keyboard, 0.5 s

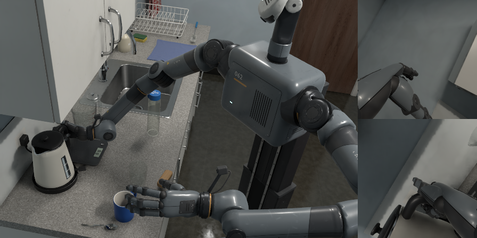R -432 990 1144, -64 -7 -77, -77 11 63, 0, tips 68 95 78, 24 44 78, 6 35 58, -13 42 65. L -24 706 642, -76 27 60, 65 35 67, 96, tips 17 13 122, 29 -106 123, 6 -107 125, -18 -107 121. Camera 1162, 5 60 80, 100 -8 0

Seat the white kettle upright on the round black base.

R> d1 f4 w5 k1 j1
